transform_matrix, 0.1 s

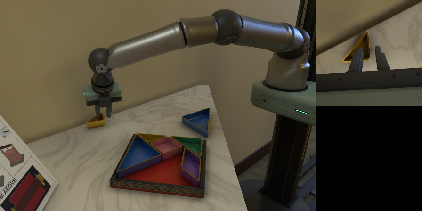R 658 -334 39, -14 -34 -93, -93 38 1, 24. Camera 1093 437 449, -61 -68 -40, -74 67 -1
matrix: -0.346 -0.927 -0.144 0.658 -0.861 0.375 -0.344 -0.334 0.373 0.005 -0.928 0.039; gripper: 0.024

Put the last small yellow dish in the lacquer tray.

matrix: -0.346 -0.927 -0.144 0.658 -0.861 0.375 -0.344 -0.334 0.373 0.005 -0.928 0.034
